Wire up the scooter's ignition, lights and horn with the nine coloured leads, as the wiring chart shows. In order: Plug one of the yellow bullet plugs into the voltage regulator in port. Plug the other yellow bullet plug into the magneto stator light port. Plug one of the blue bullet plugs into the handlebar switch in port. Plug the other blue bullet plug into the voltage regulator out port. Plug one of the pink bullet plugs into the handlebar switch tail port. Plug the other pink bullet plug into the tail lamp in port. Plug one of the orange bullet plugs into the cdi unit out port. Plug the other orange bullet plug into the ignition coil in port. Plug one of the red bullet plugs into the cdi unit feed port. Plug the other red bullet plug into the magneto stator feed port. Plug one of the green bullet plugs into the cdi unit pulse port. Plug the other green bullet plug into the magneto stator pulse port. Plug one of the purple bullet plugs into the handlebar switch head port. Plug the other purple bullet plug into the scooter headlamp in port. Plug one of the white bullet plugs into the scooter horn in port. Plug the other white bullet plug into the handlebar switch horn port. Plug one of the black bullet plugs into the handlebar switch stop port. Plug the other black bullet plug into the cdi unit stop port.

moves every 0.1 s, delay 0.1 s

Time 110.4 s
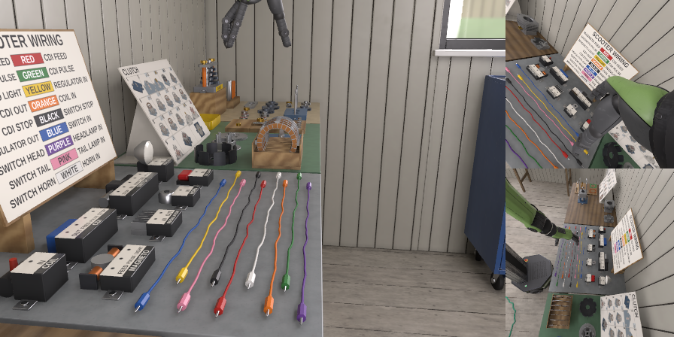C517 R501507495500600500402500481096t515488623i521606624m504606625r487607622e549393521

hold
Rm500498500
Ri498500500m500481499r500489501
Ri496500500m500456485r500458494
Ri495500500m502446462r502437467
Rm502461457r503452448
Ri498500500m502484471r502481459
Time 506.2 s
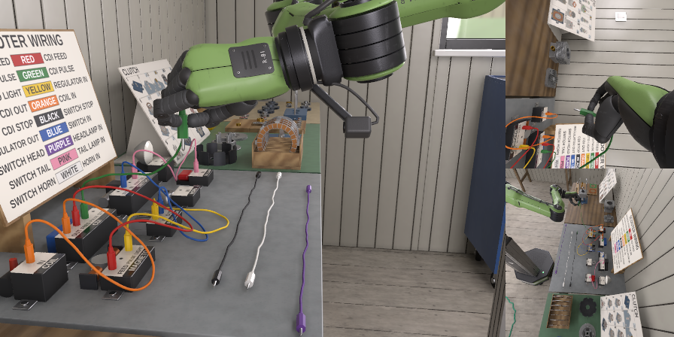C517 R479527379435552556427478436001t517533607i519554609m507545563r490543557e517500441

hold
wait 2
R500501500
R500505500e500505500
R500512500e500512500
R500518500e500518500
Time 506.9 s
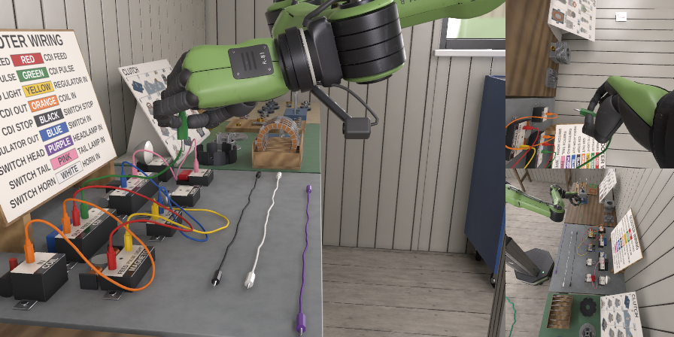C517 R478527380435552556427478436001t517533607i519554609m507545563r490543557e517501441

R500523500e500521501
R501526499e500522501
R501525499e500523501
R501524499e500523500
R500522499e500523500
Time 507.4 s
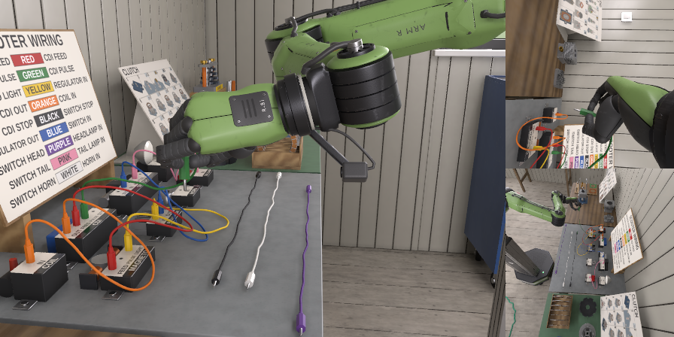C517 R478540380435552556427478436001t517533607i519554609m507545563r490543557e517512442

R500523499e500523500
R500524499e500523500
R501524500e500523500
R501522500e500523500
R501522499e500523500
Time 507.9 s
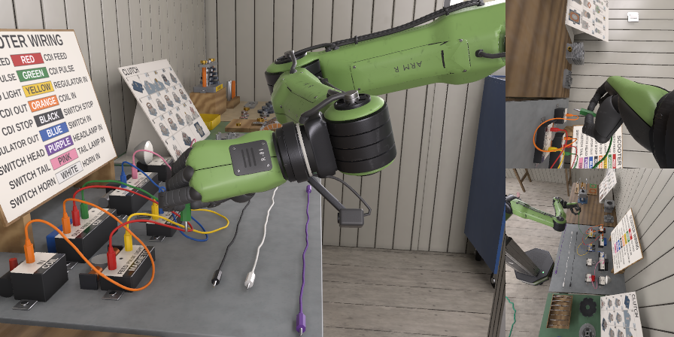C517 R478552380435552556427478436001t517533607i519554609m507545563r490543557e517524442

R500523499e500523500
R500521499e500523500
R500516499e500522498
R501509499e500515499
hold
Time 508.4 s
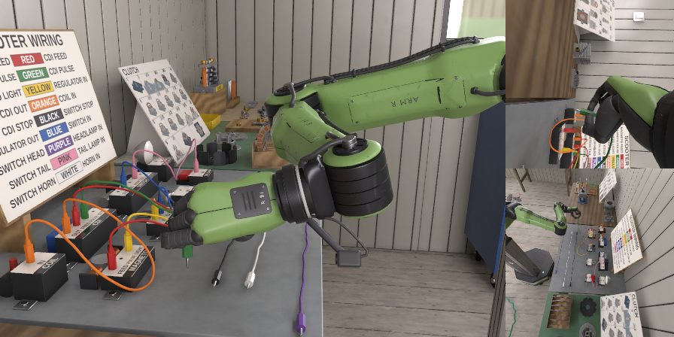C517 R478564379435552556427478436001t517533607i519554609m507545563r490543557e517537441

hold
R500500501
hold
hold
hold
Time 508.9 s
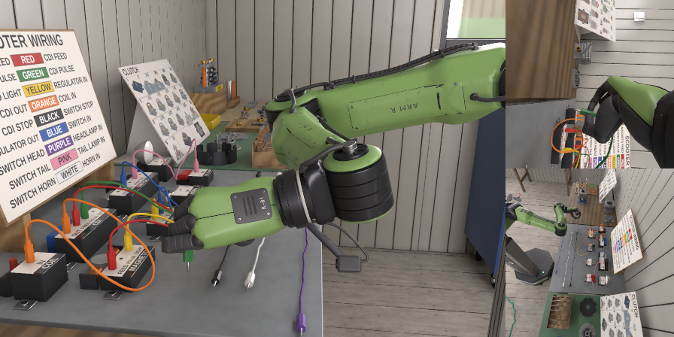C517 R478564379435552556427478436001t517533607i519554609m507545563r490543557e517538441

R495496504504501501500
R490492508509503501500
R486489511512504501500
R484487514514505502500t499504497i501492496
R482485516516505502500i501493496
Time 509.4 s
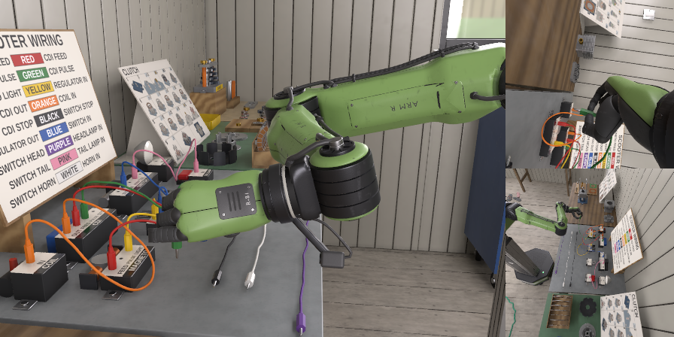C517 R474560383437543565424485437001t517533607i519554609m507545563r490543557e517537441

R481485518517506501500
R481486519517507500500t500503497
R481487520516508500500t500504497i501492496
R480488523514509499500t500505496i501491495
R478491526512511499500t500503497i500493496e499496499
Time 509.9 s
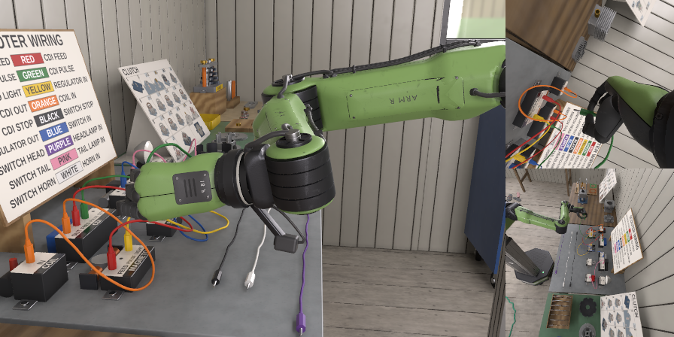C517 R464552394447520582416502445001t517534607i520555610m507545563r490543557e515532440

R478498529507514499500
R478505529502516499500t500504497i500492496
R480511525495514500500t500505496i502491495
R484517520490513501500t500506496i502490495
R487521514487511502500t500507495i502489494r500501499
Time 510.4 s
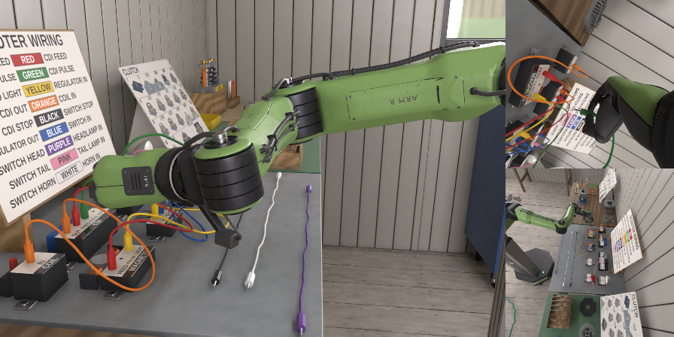C517 R453554409470517594405506469001t517534607i520555610m507545563r490543557e516533439

R488522509486509502500t500506496i501491495m500501499
R491524506487508502500t500503497i501493496
R493525504489506502500
R496526501493502501500m500500501r500499501
R499525500496498501500
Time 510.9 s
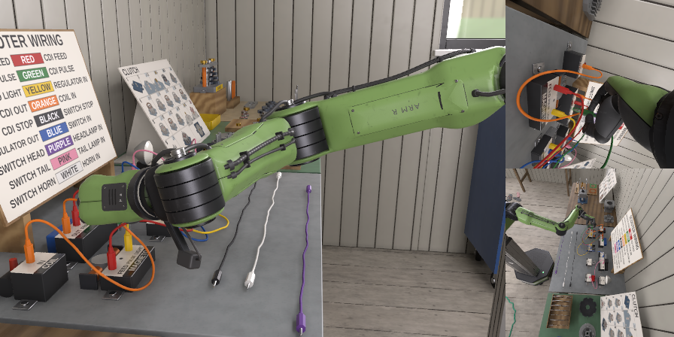C517 R448567413484538591401498483001t517534607i518554610m507546562r490544556e517542437

R500522500498497500500t501504497i502492495
R500516500499497500500
R500508499
R501503499
hold
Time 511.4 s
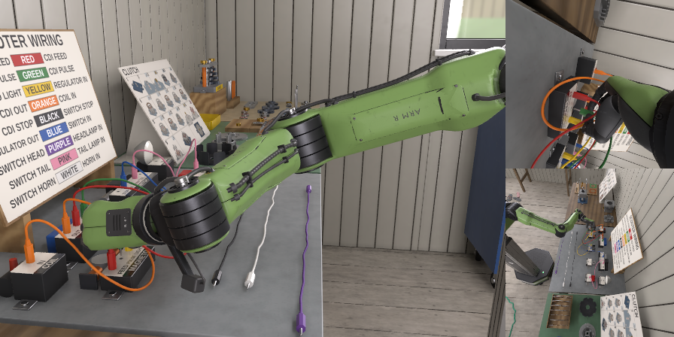C517 R448576413480540589402497479001t518533607i520554609m507545563r490543557e519545438

R500500500
R500500500501499500500
R501501499502496501500
R501503499503493503500
R500504499502494502500
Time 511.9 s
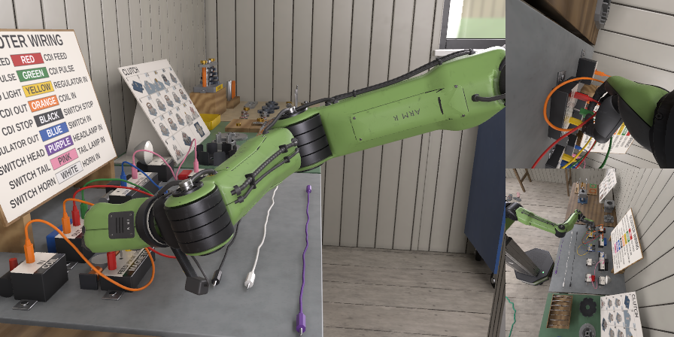C517 R448576413476538589403497475001t518533607i520554609m507545563r490543557e519545439

R500505500501497501500
R500504500500499500500
hold
Rt500505497i501491495
Rt500506496i501490494
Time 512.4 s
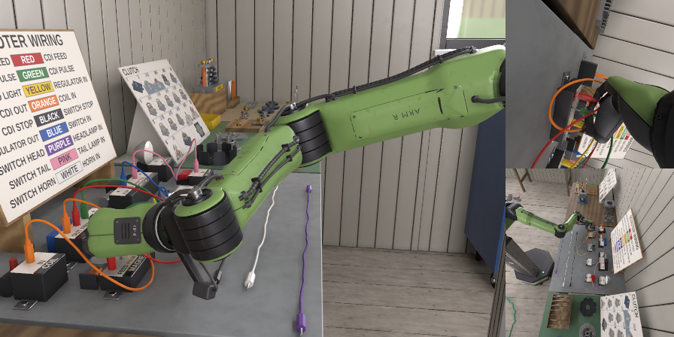C517 R448578413471537588404495471001t518533607i520554609m507545563r490543557e519543441

Rt501508495i501488493
R500503501t501510494i501486491r500501499
R500504501t501512493i502485490m500500499
R500506501500499500500
R500507502
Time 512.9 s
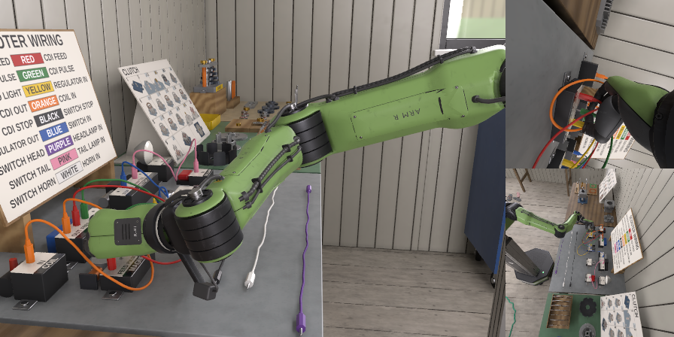C517 R448578413471537588405495470001t517534607i519554609m507545563r490543556e519544441

R500505502
R499502501
hold
R500500501
hold
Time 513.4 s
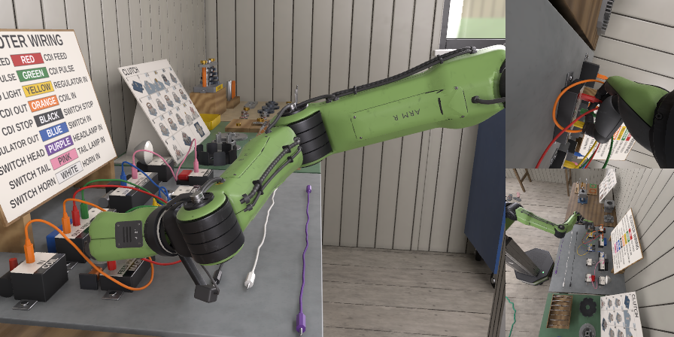C517 R448579413470537588405495470001t517534607i519554609m507545562r490544556e519544441

hold
Rt501512494m500500501
Rt501508496i502491494m500499503r500499502
Rt500502499i500501497m500499506r500497506
Rt500497501i499508499m500498509r500498506
Ri499509499m499500510r500498507
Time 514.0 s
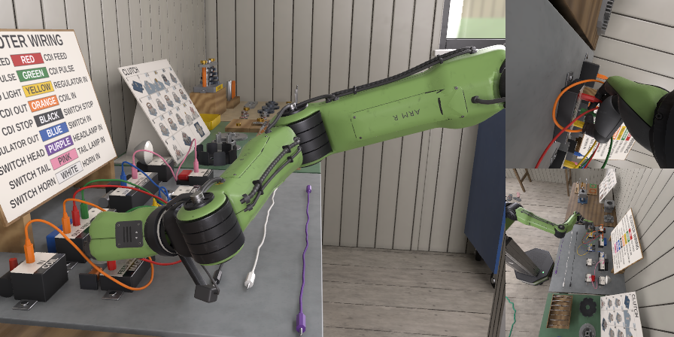C517 R448579413470537588405495470001t517534607i518556608m507543566r490541560e519544441

Rt500496501i499508500m499501508r500499505
Rt501499499i500503500m500502506
hold
Rt500501499i500499500
Ri500499500
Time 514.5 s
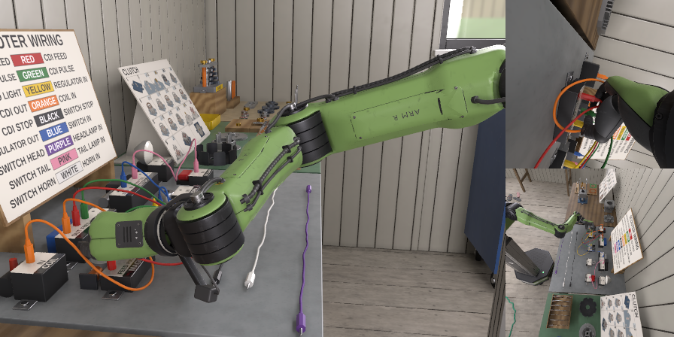C517 R448579413470537588405495470008t518530607i518564608m506544577r490540566e519544441

Rm500501500
Rm500500499
hold
Rm499500499
R499500501499502499500m499500499
R499500502498505499500
R499500502498506498500m500500499
R500500502498506498500
R500500502497506498500
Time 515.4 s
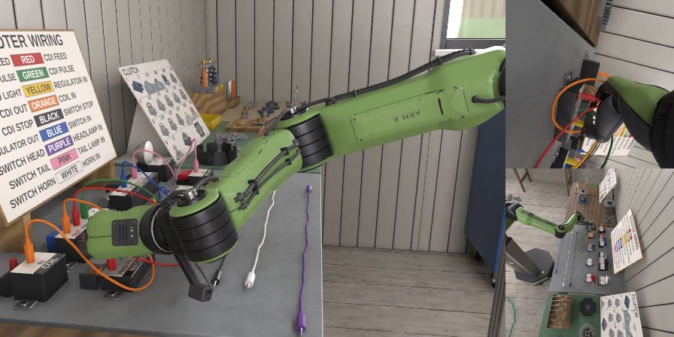C517 R448579413476540589403496475008t517531607i518564608m506544574r490540566e519545440

R501500501497505498500
R500499500498503499500
R500499500
hold
Rt500504500i500496500
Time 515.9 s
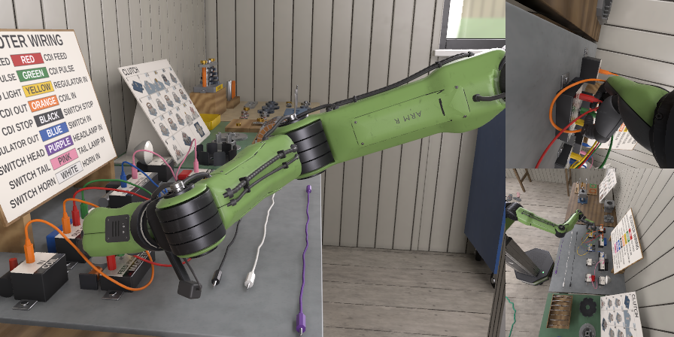C517 R448579414483544588402498483007t517531607i518564608m506544574r490540566e519547437

Rt500505500i500495500
Ri500495500
Rt500498500i501495500
Ri501494500
Rt501505496i501493496m500500499r500500499
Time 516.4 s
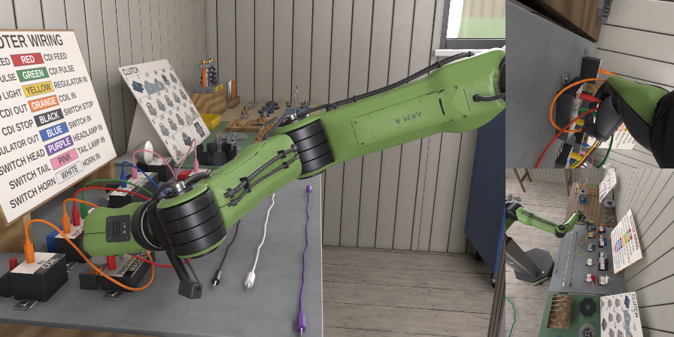C517 R448579414483544588402497482003t517533607i518558609m506543574r490540566e519547437

Rt502515492i503487491m500500497r500500497
Rt503521488i504483487
Ri504484489m500500497r500500497
R501502501m500500497r500500497
R501505501t502519489m500500497
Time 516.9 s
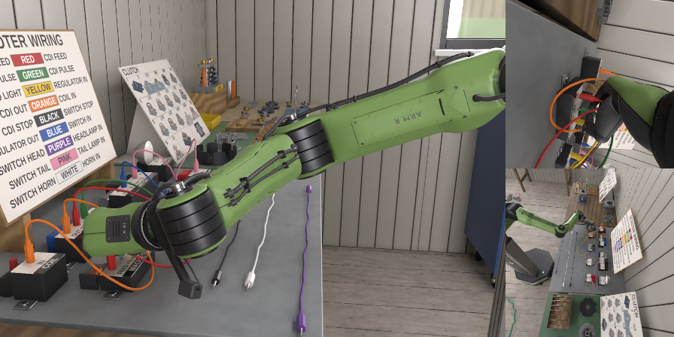C517 R448579414483543588402497483000t518535606i519555607m506543570r490540562e519547437

R501507501500499500500i504483489m500500497r500500497
R500509501
R500511502500499499500m500500497r500501497
R501512502501498499500
R501513502
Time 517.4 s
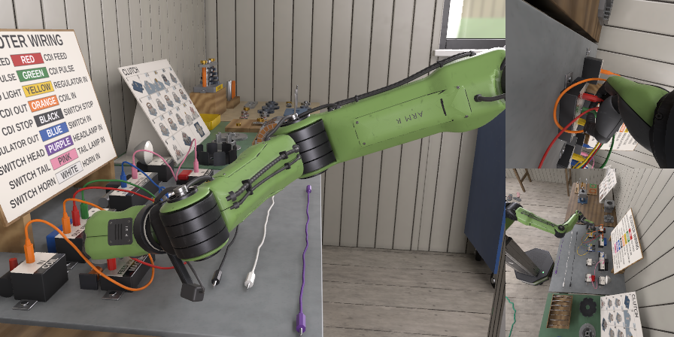C517 R449581414481544588402497481000t516536605i519556607m506543565r490541558e520548438

R500511502m501501499r500501499
R501511502500499499500
hold
R500510502m500501499r500502499
hold
R500509502
